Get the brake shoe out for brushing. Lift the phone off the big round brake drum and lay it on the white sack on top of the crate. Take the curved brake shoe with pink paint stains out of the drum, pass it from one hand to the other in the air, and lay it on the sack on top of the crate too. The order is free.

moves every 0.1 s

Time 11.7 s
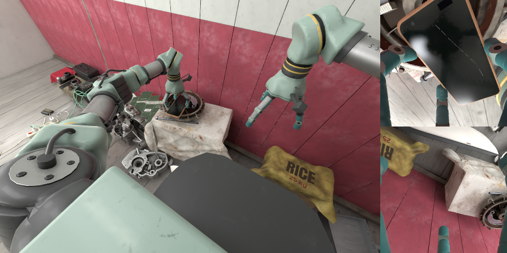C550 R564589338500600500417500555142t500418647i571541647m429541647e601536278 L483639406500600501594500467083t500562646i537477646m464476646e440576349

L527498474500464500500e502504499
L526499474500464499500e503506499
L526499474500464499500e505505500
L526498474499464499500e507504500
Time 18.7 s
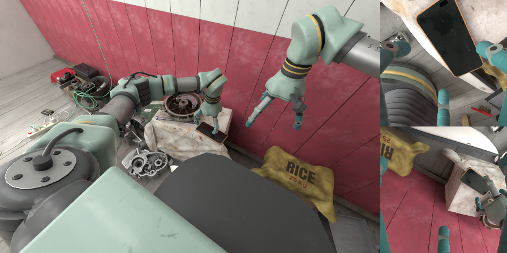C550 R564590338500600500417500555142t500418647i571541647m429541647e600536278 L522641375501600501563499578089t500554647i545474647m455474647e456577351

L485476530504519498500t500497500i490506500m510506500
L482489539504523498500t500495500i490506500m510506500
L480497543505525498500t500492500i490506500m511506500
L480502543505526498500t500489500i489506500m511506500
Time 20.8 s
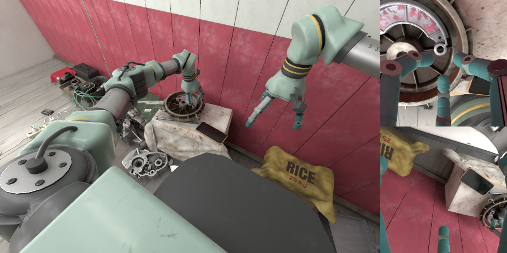C550 R564589338500600500417500555142t500418647i571541647m429541647e600536278 L504641415514598512599485506031t500523646i520488647m480488647e454571352

L500517500505505502500
L499522500506506503500
L500521500505505503500
L500518500
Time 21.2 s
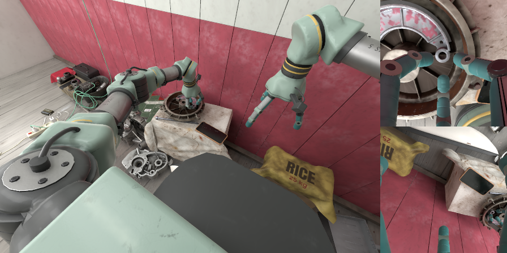C550 R564590338500600500417500555142t500418647i571541647m429541647e600536278 L504648416512598516599488499031t500523646i521488647m480488647e454574352

L500513499
L499510499
L500507499
L500504499
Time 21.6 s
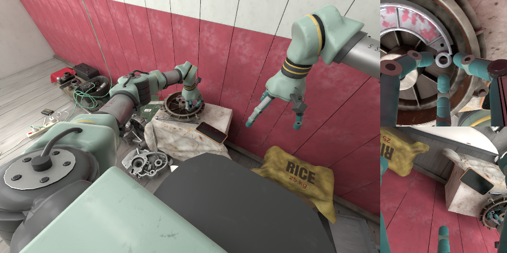C550 R564590338500600500417500555142t500418647i571541647m429541647e600536278 L504652416512598517599489498031t500523646i521488647m480488647e456577351

hold
hold
hold
L500500498
L500502498
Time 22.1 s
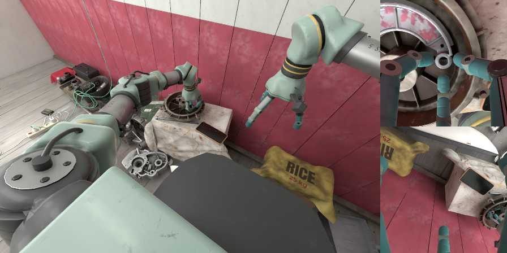C550 R564589338500600500417500555142t500418647i571541647m429541647e600536278 L504653416512598517599489498031t500523646i521488647m480488647e456577351

L500504498
L500503498
L500502498
hold
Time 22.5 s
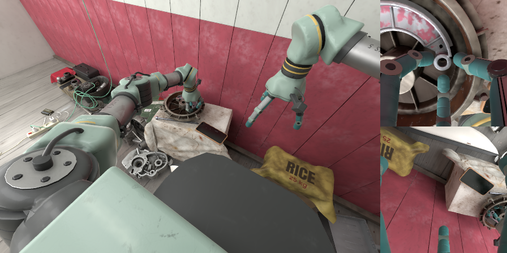C550 R564590338500600500417500555142t500418647i571541647m429541647e600536278 L504654416512598517599489498031t500523646i521489647m480488647e457578351

hold
Li499499500
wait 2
Lt500495500i495501500m504502500
hold
Lt500495500i500499500m504503500
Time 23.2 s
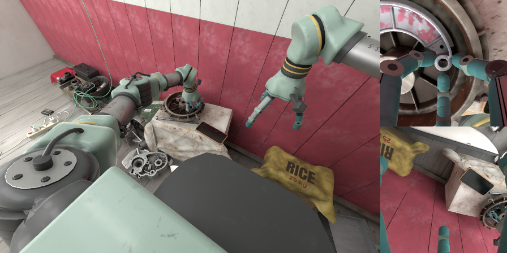C550 R564590338500600500417500555142t500418647i571541647m429541647e600536278 L504655416511598517599489498025t500520647i519490647m482489647e457578351

Lt500501500m504503500
Lt500501500m504503500
Li501499500m505502500
Lm505502500
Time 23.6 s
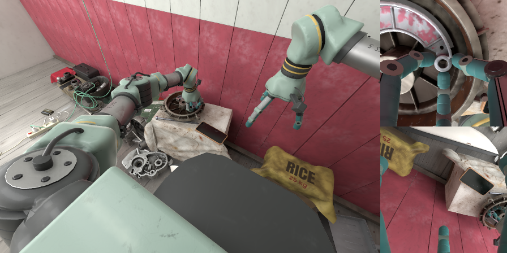C550 R564590338500600500417500555142t500418647i571541647m429541647e600536278 L504655416512598517599489498023t500521647i519490646m486492647e457578351

Lm505502500
Lm505503500
Lm505503500
Lm505503500
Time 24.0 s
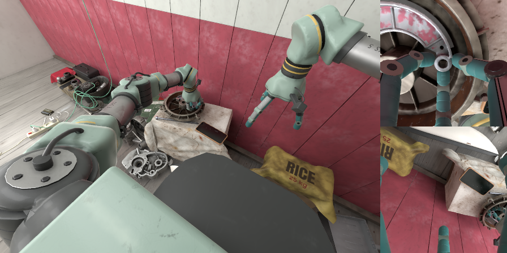C550 R564590338500600500417500555142t500418647i571541647m429541647e600536278 L504655416512598517599489498019t500521647i519490646m491494647e457578351

Lt500497499i497501499m504503498
Lt500489496i488506495m512507492
Lt500483492i480510489m518511485
Lt500487494i484508492m515508489
